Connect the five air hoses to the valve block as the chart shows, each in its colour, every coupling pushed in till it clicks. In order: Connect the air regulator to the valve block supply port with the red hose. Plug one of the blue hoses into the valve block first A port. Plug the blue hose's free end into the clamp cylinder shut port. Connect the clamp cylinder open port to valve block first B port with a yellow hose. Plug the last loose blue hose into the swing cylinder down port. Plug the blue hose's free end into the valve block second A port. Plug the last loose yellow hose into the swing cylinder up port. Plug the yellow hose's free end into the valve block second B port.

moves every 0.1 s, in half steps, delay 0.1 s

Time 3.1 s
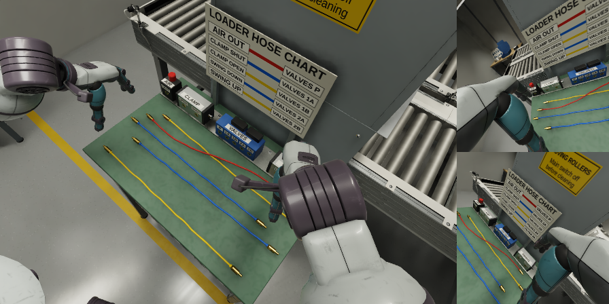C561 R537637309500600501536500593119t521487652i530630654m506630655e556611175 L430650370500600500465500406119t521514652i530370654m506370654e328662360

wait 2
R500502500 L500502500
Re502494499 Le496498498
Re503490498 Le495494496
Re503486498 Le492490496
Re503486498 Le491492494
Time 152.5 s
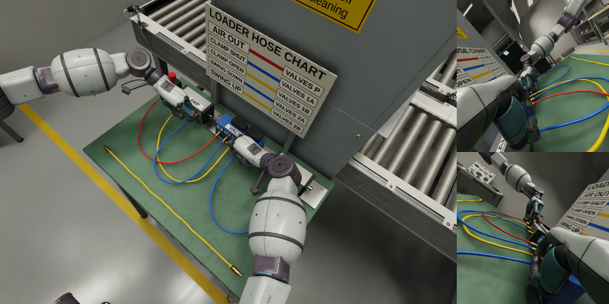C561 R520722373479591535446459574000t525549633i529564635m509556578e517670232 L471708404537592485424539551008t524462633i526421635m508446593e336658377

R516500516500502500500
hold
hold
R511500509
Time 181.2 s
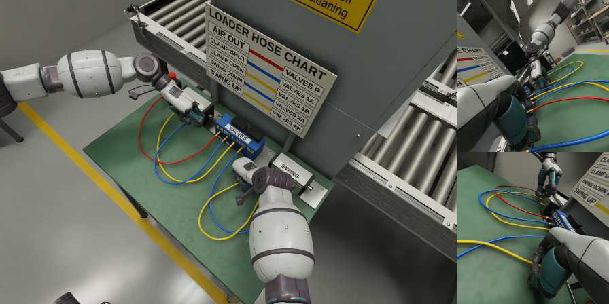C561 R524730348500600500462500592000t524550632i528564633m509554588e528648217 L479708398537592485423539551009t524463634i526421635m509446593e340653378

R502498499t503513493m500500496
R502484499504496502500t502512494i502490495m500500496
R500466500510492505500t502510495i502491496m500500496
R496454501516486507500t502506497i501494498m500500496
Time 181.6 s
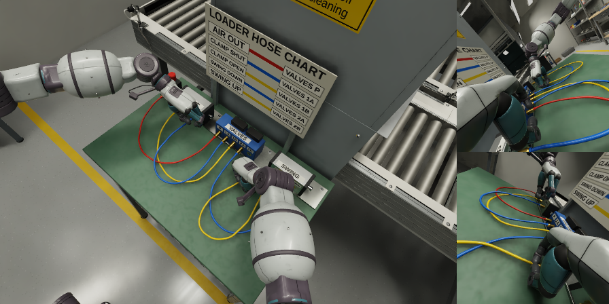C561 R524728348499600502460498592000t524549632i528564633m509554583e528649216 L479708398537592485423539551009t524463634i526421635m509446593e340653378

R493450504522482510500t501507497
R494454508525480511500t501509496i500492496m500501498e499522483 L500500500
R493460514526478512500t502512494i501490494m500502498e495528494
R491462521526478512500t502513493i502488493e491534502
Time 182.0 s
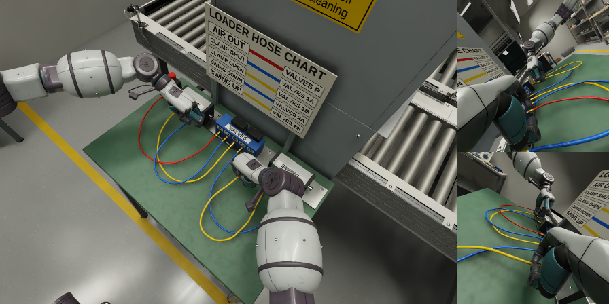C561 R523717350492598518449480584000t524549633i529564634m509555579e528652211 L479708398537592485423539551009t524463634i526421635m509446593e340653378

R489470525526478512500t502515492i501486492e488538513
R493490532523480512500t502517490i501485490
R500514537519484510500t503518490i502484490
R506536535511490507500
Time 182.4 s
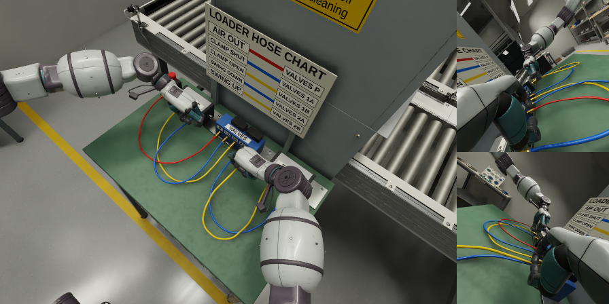C561 R521712356480592533439462570000t524550633i529564634m509556578e526660214 L479708398537592486423539551009t524463634i526421635m509446593e340653378

R510544528
R510534518
R508524509t503516491i503485491
R504510505t503517490i503484490
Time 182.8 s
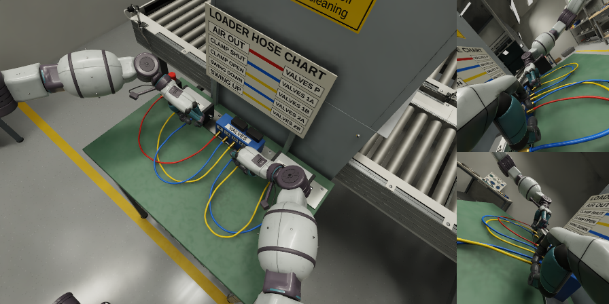C561 R522720361477591535438458566000t523550633i528564634m509556578e521667223 L479708398537592485423539551009t524463634i526421635m509446593e340653378

Rt503514493i503487493
Rt502510495i501491495m500500499
R502500499t502508496i502492496
hold
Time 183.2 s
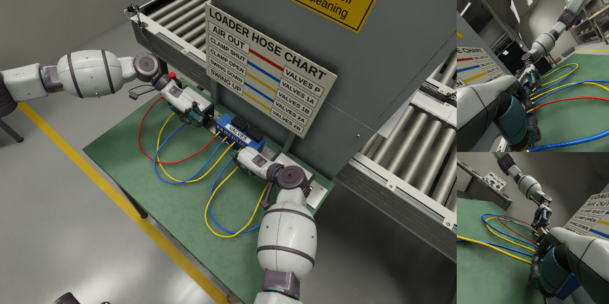C561 R523721362477591535438459567000t523550633i528564635m509556578e521667224 L479708398537592485423539551009t524463634i526421635m509446593e340653378

Rm500500501
hold
hold
hold
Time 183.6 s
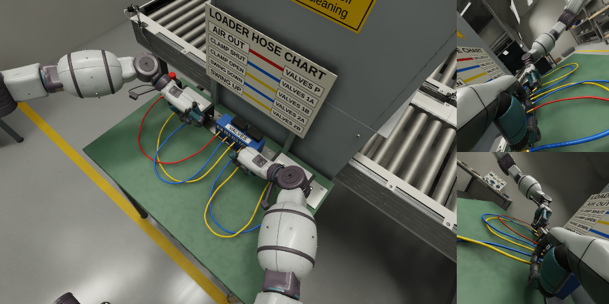C561 R523721362477591535438459567000t524549633i530564635m509556578e521667224 L479708398537592485423539551009t524463634i526421635m509446593e340653378

hold
hold
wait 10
R504502502497510503500
R507506502494520505500e507492484
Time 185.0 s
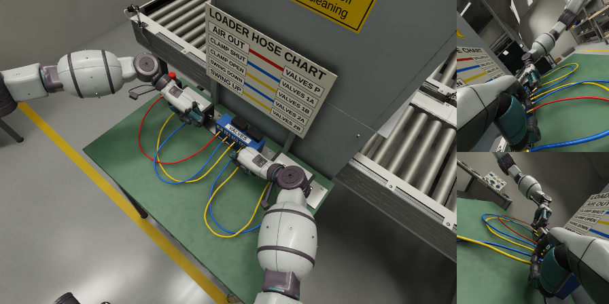C561 R523721362477591535438459567000t524549633i530564635m509556578e521667224 L479708398537592485423539551009t524463634i526421635m509446593e340653378

R510506502494518505500t501510495i500491495
R508502504495512504500t501512494i500489494
Rt501511494i500490494
R501500502500502500500t501509495i500492495
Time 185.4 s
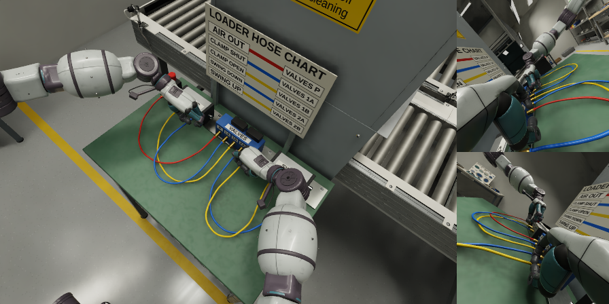C561 R525722362478592534448460575000t524549633i530564635m509556578e522666222 L479708398537592485423539551009t524463634i526421635m509446593e340653378

hold
hold
hold
hold
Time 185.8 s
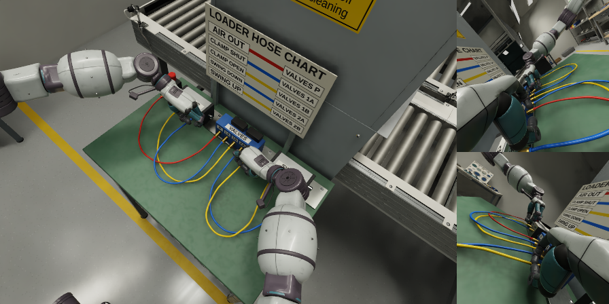C561 R525722363478592534449460576000t524549633i529564635m509556578e522666221 L479708398537592485423539551009t524463634i526421635m509446593e340653378

hold
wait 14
R500498503
R502498506
R504498507
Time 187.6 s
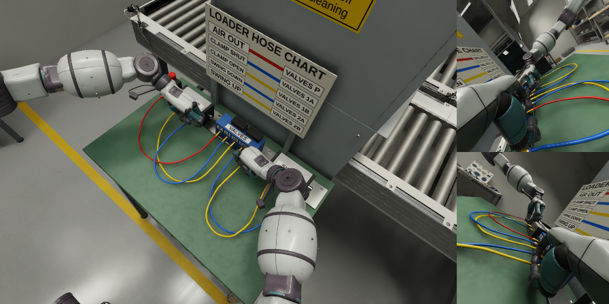C561 R525722363478592534449460576000t524549633i529564635m509556578e522666222 L479708398537592485423539551009t524463634i526421635m509446593e340653378

R505500506
R504500505
R507500505t502510495i501491495
R508500506t502512494i501489494
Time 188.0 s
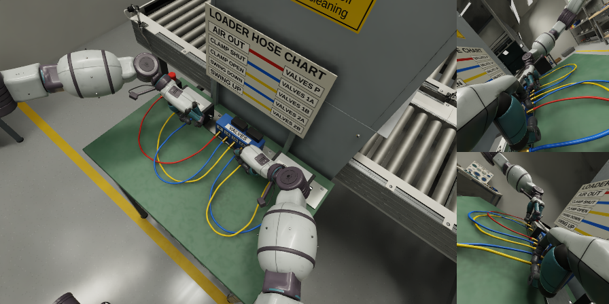C561 R525722364478592534449460576000t524549633i529564635m509556578e521666223 L479708398537592485423539551009t524463634i526421635m509446593e340653378

R506500508t502514492i500488492
R506500508t502516491i500486491
Rt503518490i503485490
Rt503519489i502483489
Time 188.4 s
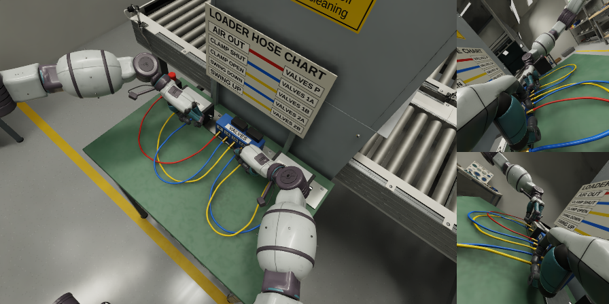C561 R525722364479592534448460576000t524549633i529563635m509556578e521666224 L478708398537592486423539551009t524463634i526421635m509446593e340653378

Ri503483489
R511502507
R507502502
R503502497
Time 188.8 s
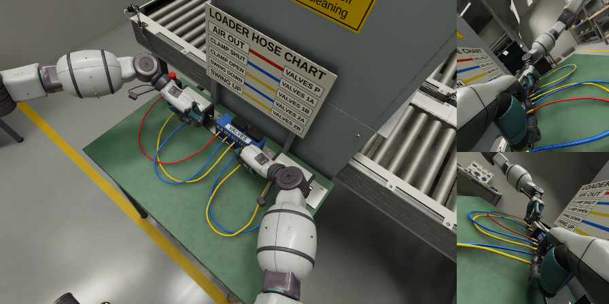C561 R525722364479592534448460576000t524549633i529563634m509556578e521666224 L478708398537592486423539551009t524463634i526421635m509446593e340653378

R498502494
R495500491
R492500491t504518490i503485490
R494500492t503514493i502488493m500500499
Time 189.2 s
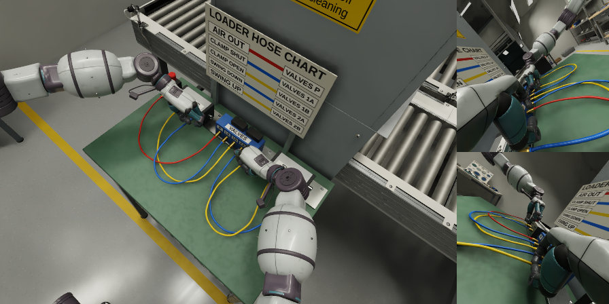C561 R525722363479592534449460576000t523549633i528563635m509556578e522666221 L479708398537592485423539551009t524463634i526421635m509446593e340653378

R498500494t502510495i501492495
Rt502509496i501492496
hold
Rm500500501
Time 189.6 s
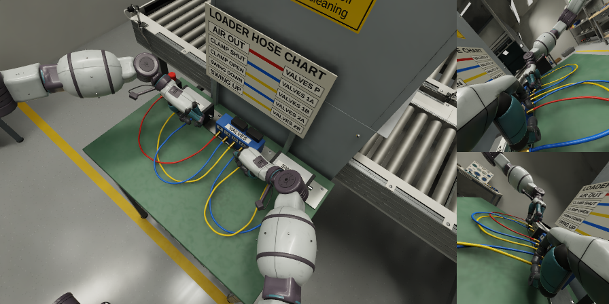C561 R524722361479592534449460576000t523549633i528564635m509556578e522666220 L479708398537592485423539551009t524463634i526421635m509446593e340653378

hold
R499498498
hold
R500500500
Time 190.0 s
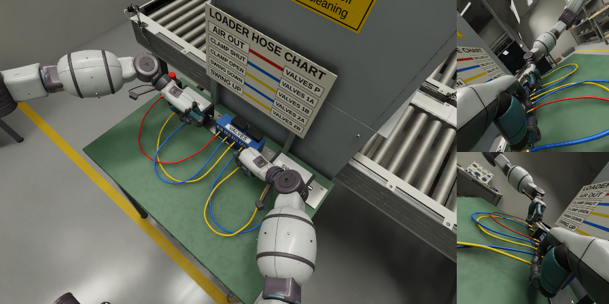C561 R524722361478592534449460576000t523549634i528564635m509556578e522666220 L479708398537592485423539551009t524463634i526421635m509446593e340653378

hold
hold
R498500501503492497500
R497500503506484495500
R498502504506482495500
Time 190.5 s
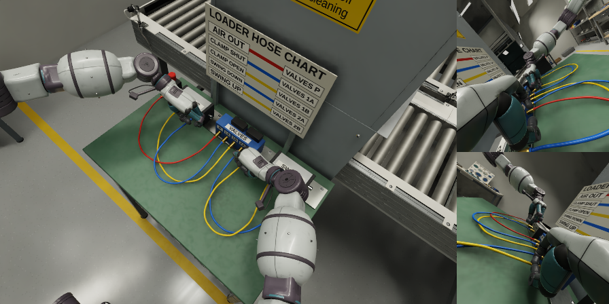C561 R524722361478591534447460574000t523549634i528564635m509556578e522667221 L479708398537592485423539551009t524463634i526421635m509446593e340653378

R501502507506486495500e495498522
R501500504503492497500
hold
hold
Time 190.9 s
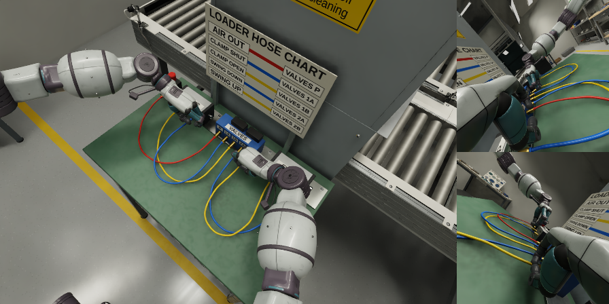C561 R524723363478591536438459567000t523549634i528564635m509556578e520667225 L479708398537592485423539551009t524463634i526421635m509446593e340653378

R500500500
hold
hold
R503500503
R504500505
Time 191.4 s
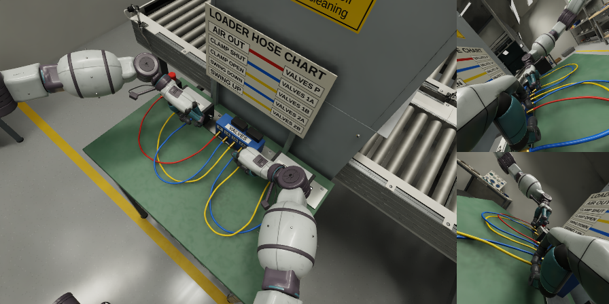C561 R524723362478591535438459567000t523549634i528564635m509556578e520667225 L479708398537592485423539551009t524463634i526421635m509446593e340653378

R505500506t503510495
R504500507
R502500506
R504500505
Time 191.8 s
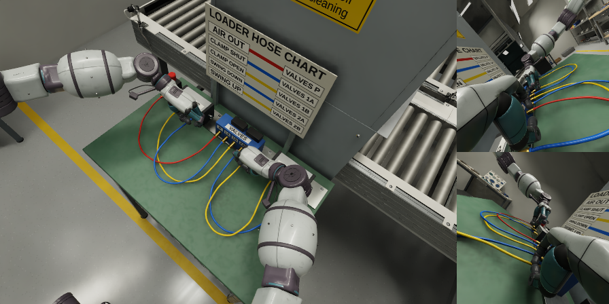C561 R525723363478591535438459567000t523549634i528564635m509556578e520667227 L479708398537592485423539551009t524463634i526421635m509446593e340653378

R505500503
R505500503
R504500505i502491495
Rt503513493i502489493
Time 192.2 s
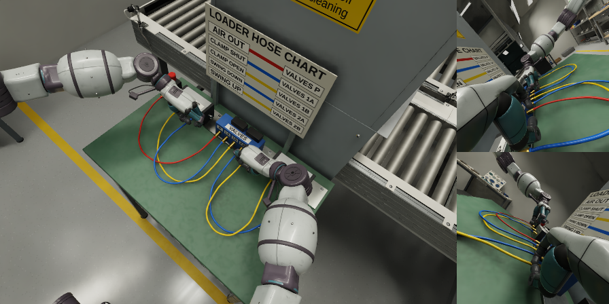C561 R525723364478591535438459567000t523549634i528564635m509556578e519667228 L479708398537592485423539551009t524463634i526421635m509446593e340653378

Rt503515492i502488492
Rt503517491i502486491
Rt503519489i502484489
R504496507t504520488i503483488
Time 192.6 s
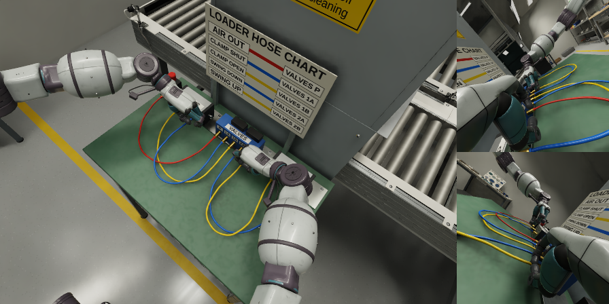C561 R526723364478591536438459567000t524549634i530563635m509556578e519667228 L479708398537592485423539551009t524463634i526421635m509446593e340653378

R507492515
R511492519
R513498518
R513500518
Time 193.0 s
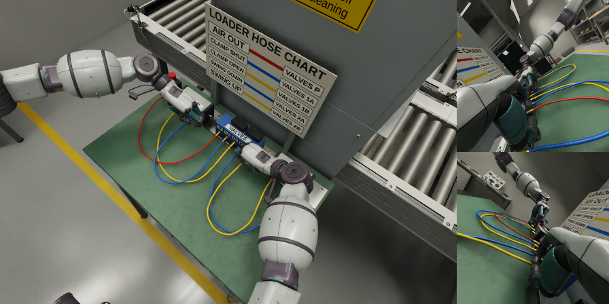C561 R526722366478591535438459567000t523549633i528563634m509556578e519667230 L479708398537592486423539551009t524463634i526421635m509446593e340653378

R513500515
R512498514
hold
hold
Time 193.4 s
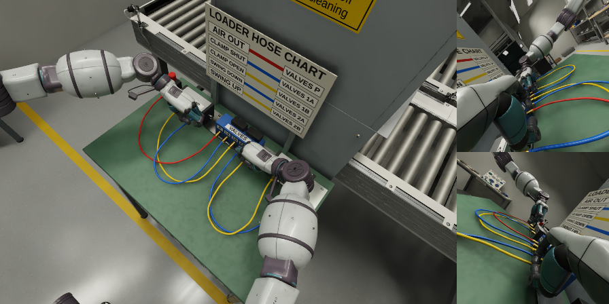C561 R527722367478591536438459567000t524549633i528563634m509556578e518667232 L478707398537592486424539551009t524463634i526421635m509446593e340653378

R506500508
R503500503
R501500502
R500500500
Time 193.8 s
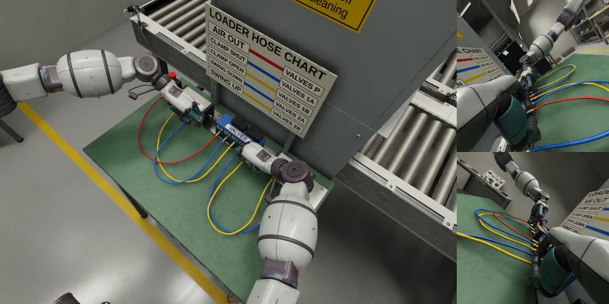C561 R527722367478591536438459567000t523549633i528563634m509556578e518667231 L479708398537592485423539551009t524463634i526421635m509446593e340653378

R499500498
R499500498
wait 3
R499500498
hold
R500500497
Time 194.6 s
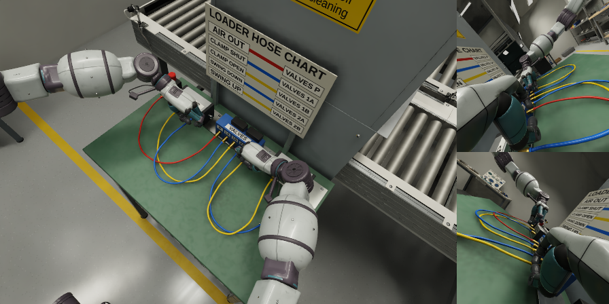C561 R526722367478591535438459567000t523549633i528563634m509556578e519667230 L479708398537592485423539551009t524463634i526421635m509446593e340653378

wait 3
R499500498t504517490i503486491m500499501
Rt502506495i501497496m500499506
Rt501493499i498511500m500499510
Rt501488500i498515501m499502509
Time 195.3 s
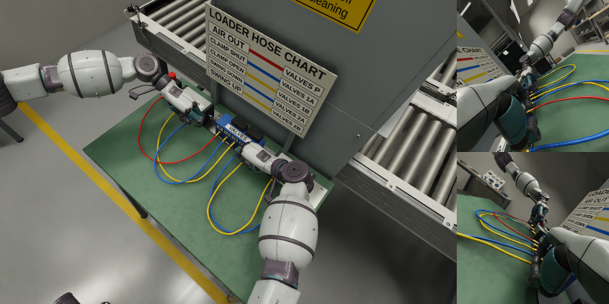C561 R527722366478591535438459567000t523549633i528564634m509555580e519667230 L479708398537592485423539551009t524463634i526421635m509446593e340653378

Rt501488500i498514501m499500508
Rt501493501i499508501m500499505
Rt500498500i500502500
Rt500501500i500499500
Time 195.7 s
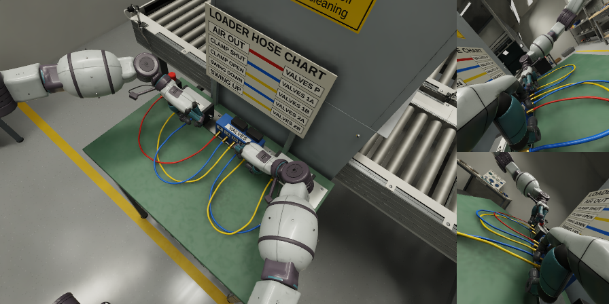C561 R526722366478591535438459567011t524537633i526580635m508555592e519667230 L479708398537592485423539551009t524463634i526421635m509446593e340653378

Rm500500501
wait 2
R504480492e511486485 L481490503498488504500
R506458482500502500500e520474470 L464480507496476508500
R502436472497510500500 L454472508496470508500
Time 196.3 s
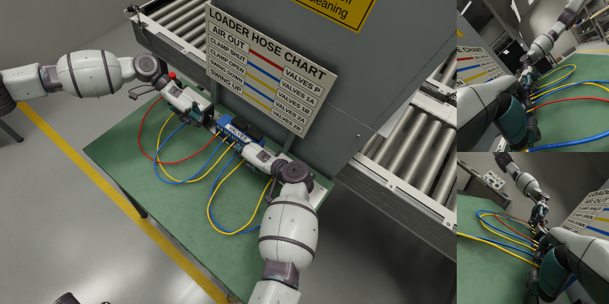C561 R527721366478591535438459567009t524538633i526579635m509554593e520666229 L478708398536592486421538548009t524463634i526421635m509446593e338652378

R498430467493518501500 L457472505498470507500
R500444460491526502500 L461480504496470508500
R508458459491530502500 L467480507496470508500
R512468458488532502500e526450428 L470482507498470510500e456440503
